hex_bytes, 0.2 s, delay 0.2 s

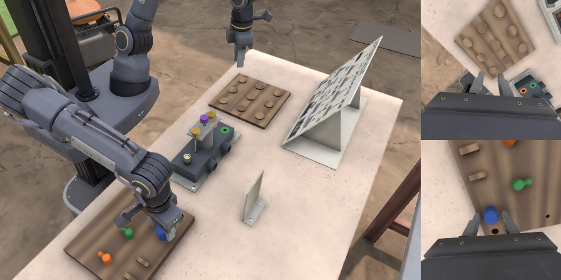R -111 748 390, 0 100 0, -74 0 68, 49. L 103 630 952, 0 100 0, 22 0 -98, 31. Base. Camera 806, 1 73 68, 100 -1 0

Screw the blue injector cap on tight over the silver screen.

800800800800800800CCC800800800800800800B7E800800800
